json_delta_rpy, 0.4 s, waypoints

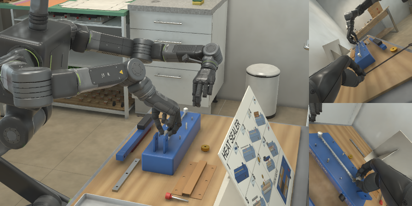R 538 -220 115, 0 0 -100, 98 19 0, 6, tips 15 35 124, 24 55 125, 6 57 125, -10 42 56, -22 42 51. L 603 119 69, -6 -37 -93, 15 91 -38, 0, tips 13 -42 124, 24 -48 125, 6 -53 124, -10 -42 60, -22 -41 54. Base. Camera 736 -1506 753, -16 91 -39, 98 17 -1

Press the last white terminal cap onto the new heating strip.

{"right": {"position": {"x": -0.9, "y": 0.7, "z": -13.4}, "rotation": {"roll": 0.3, "pitch": -1.2, "yaw": 0.0}, "grip": 0.00, "thumb": {"thumb_x": 0.9, "thumb_y": 12.8, "thumb_z": -4.2}, "index": {"index_x": -1.5, "index_y": -5.4, "index_z": -2.1}, "middle": {"middle_x": -0.2, "middle_y": -7.8, "middle_z": -3.4}, "ring": {"ring_x": -0.1, "ring_y": 0.2, "ring_z": -0.1}, "little": {"little_x": 0.4, "little_y": -0.2, "little_z": 0.1}}, "left": {"position": {"x": 0.0, "y": -0.1, "z": 0.1}, "thumb": {"thumb_x": 1.2, "thumb_y": -2.8, "thumb_z": -1.0}, "index": {"index_x": -0.1, "index_y": -1.3, "index_z": 0.1}, "middle": {"middle_x": 0.0, "middle_y": 0.8, "middle_z": -0.4}, "ring": {"ring_x": -0.1, "ring_y": 0.1, "ring_z": -0.8}, "little": {"little_x": 1.0, "little_y": -0.1, "little_z": -0.5}}, "base": {"forward": 0.1, "left": -0.1, "turn_left": 0.0}}
